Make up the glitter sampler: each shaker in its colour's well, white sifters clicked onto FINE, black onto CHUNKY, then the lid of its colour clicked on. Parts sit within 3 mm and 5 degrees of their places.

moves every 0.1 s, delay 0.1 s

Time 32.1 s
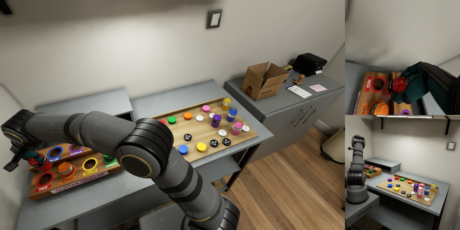C545 R385622314501600500403501525036t513514605i518562606m503562606e487565292

R484541493500491501500
R494529498
Rt500512498i499493499m501495499
hold
hold
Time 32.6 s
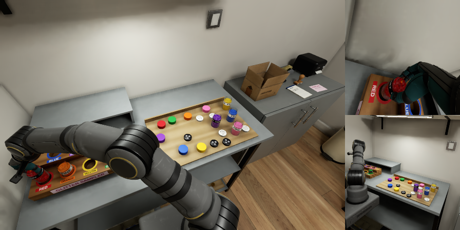C545 R381632312500600500402500518036t513514605i517563606m503562606e482570294

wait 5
R502498501
hold
hold
R501499501
hold
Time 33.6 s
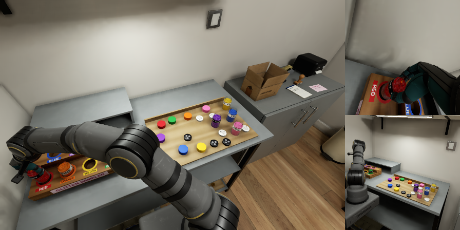C545 R381633312500600500402500517036t513514605i517563606m503562606e483570295

hold
R501501500
R501504499
R501509499
R501513500
R501515500
R501515501
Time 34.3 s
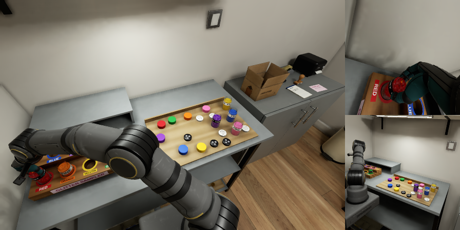C545 R381636312500600500402500518036t513514605i517563606m503562606e482571295

R501513500
R500510501
hold
R501503501
hold
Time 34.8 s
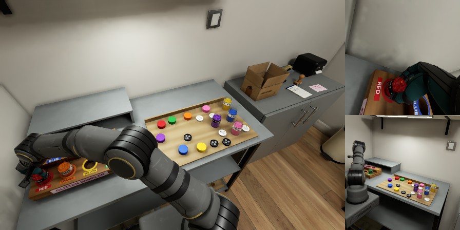C545 R381640312500600500402500518036t513514605i517563606m503562606e481572295

R501500500
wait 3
Rt500509499i500494499m500496499
Rt500503500i500498500m500499500
Rt500499500i500501500m500501500
Rt500499500i500502500m500502500
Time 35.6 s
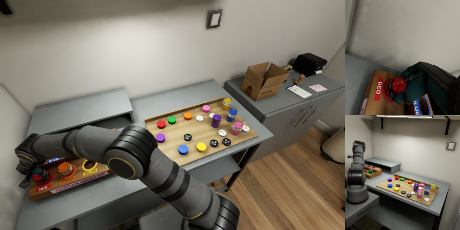C545 R381640312500600500402500518038t513513605i518563606m503563606e481572295

Rt500499500i500502500m500502500
Rt500498500i500502500m500502500
Rt500495500i500506500m500506500
Rt500496500i500505500
Rt500499500m500503500
Ri500500499m500501499
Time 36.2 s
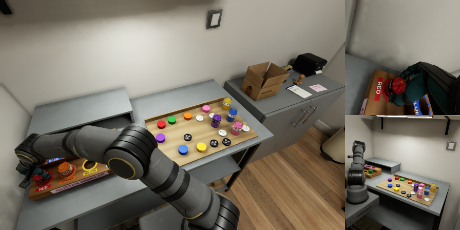C545 R381640312500600500402500518049t512508605i518570606m503569606e481572295

R501497501t500498500i500503500m500503499
R502483501500501500500t500497500i500504500m500504500
R504467503500503500500m500503500
R516451509500507500500
R530444517500511500500
R549450527500515500500
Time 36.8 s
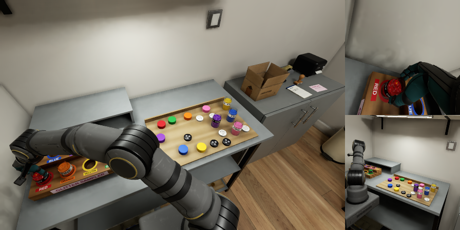C545 R383631313500600500402500521054t512506605i518573606m503573605e485567293

R564462534500517500500
R574476540500518500500
R578485542500518500500
R580491543500518499500
R581495544500518499500
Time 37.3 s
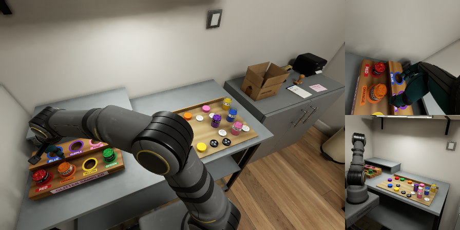C545 R406619326499600500409499541055t512506605i518573606m503573605e504554289

R582497544500518499500
R582499544500518499500
R582500544500518499500
R581501544499518499500
R581502543499518499500
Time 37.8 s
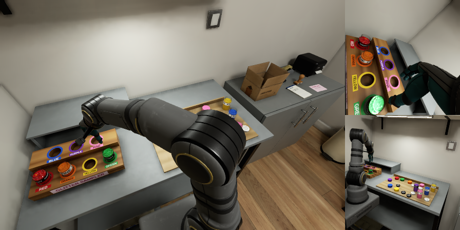C545 R435618342500600500421499561055t512506605i518573606m503573605e518549282

R581502544500518500500
R581502543500518500500
R581502544500518500500
R580502543500518499500
R580503544500518499500
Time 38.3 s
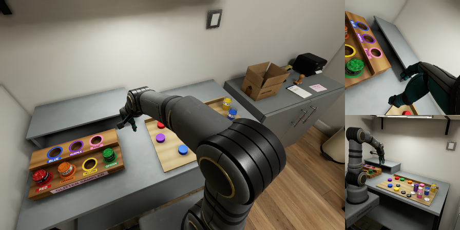C545 R465619358499600500437500577055t512506605i518573606m503573605e525548278

R580503543500518499500
R581503544500518500500
R581504544500518500500
R581504544500518500500
R580504544500518499500
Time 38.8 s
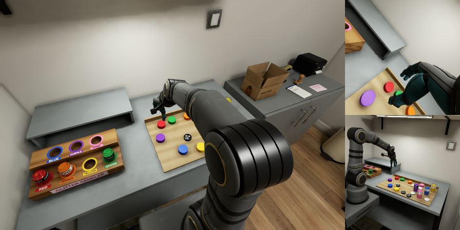C545 R494620375499600500456500590055t512506605i518573606m503573605e526548281

R580504543500518499500
R580505543500518499500
R581505543501518500500
R581505543501518500500
R581505544501518500500
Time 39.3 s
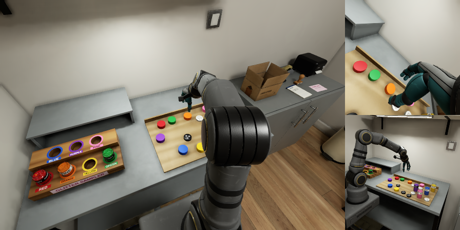C545 R523622391500600499478500597055t512506605i518573606m503573605e526551294

R580506544500518499500
R580506544500518499500
R580507543500518499500
R579508542501517500500
R575510540501517500500
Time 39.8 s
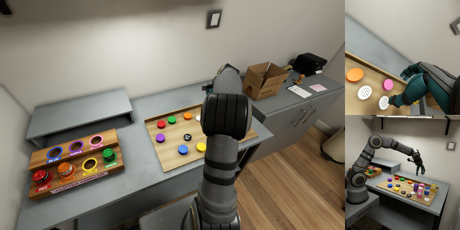C545 R553624407500600499500501600055t512506605i518573606m503573605e530560312

R569512537501516500500
R555516530501513499500
R542519523501510499500
R525517514
hold
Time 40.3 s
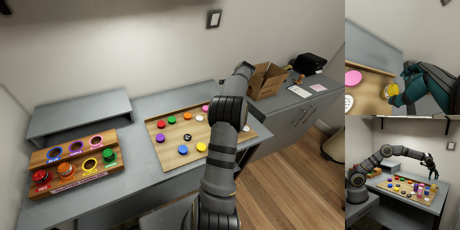C545 R576629419500600500518500598055t512506605i518573606m503573605e538574324

hold
R501501501500501500500
hold
hold
hold
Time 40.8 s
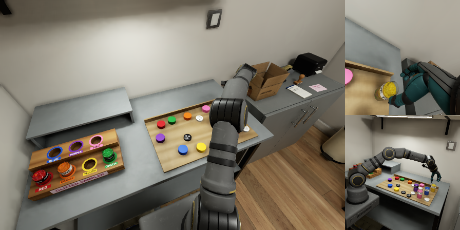C545 R578631420500600500520500598055t512506605i518573606m503573605e539575325

R499510500
R499521501
R499528501
R499529501
R500523500
